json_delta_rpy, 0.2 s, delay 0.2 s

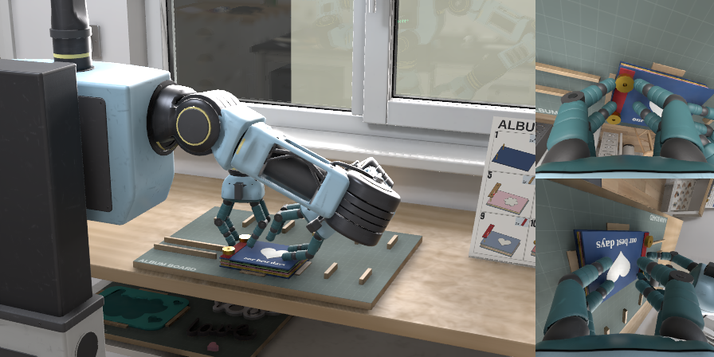R 362 -237 867, -6 76 -64, -7 64 77, 31, tips 19 -24 131, 19 24 131, -19 23 131, -19 -24 131. L 382 -140 854, -8 -2 -100, 24 -97 0, 20, tips 18 18 131, 19 -19 131, -19 -19 131, -19 19 131. Base. Camera -1130 -885 1513, 87 40 -30, 41 -91 -1

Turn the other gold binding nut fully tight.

{"right": {"grip": 0.33, "thumb": {"thumb_x": 0.0, "thumb_y": 0.1, "thumb_z": -1.0}}, "left": {"position": {"x": -0.4, "y": 3.9, "z": 0.1}, "rotation": {"roll": 0.0, "pitch": -0.1, "yaw": -11.8}, "grip": 0.05, "thumb": {"thumb_x": 0.0, "thumb_y": -4.4, "thumb_z": -1.6}, "index": {"index_x": 0.0, "index_y": 5.4, "index_z": -2.9}, "middle": {"middle_x": 0.0, "middle_y": 5.4, "middle_z": -2.5}, "ring": {"ring_x": 0.0, "ring_y": -6.0, "ring_z": -2.5}}}
